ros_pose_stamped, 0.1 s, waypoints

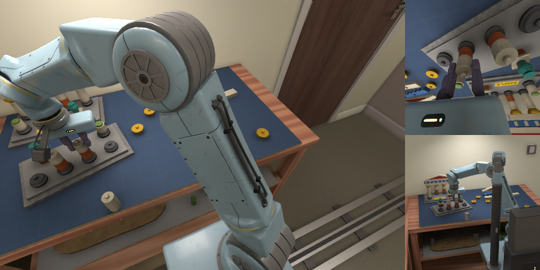R 438 346 98, 0 0 -100, 0 100 0, 27. Base. Camera 12 155 505, 61 -25 -75, -39 -92 0
pose: {position: {x: 0.4382, y: 0.3458, z: 0.0980}, orientation: {x: -0.002, y: -1.000, z: -0.001, w: 0.000}}
gripper: {position: 0.0274}
base: {forward: 0.0000, left: 0.0000, turn_left: 0.000}

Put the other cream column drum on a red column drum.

pose: {position: {x: 0.4381, y: 0.3458, z: 0.0989}, orientation: {x: 0.001, y: -1.000, z: 0.000, w: 0.001}}
gripper: {position: 0.0146}
base: {forward: 0.0000, left: 0.0003, turn_left: 0.000}
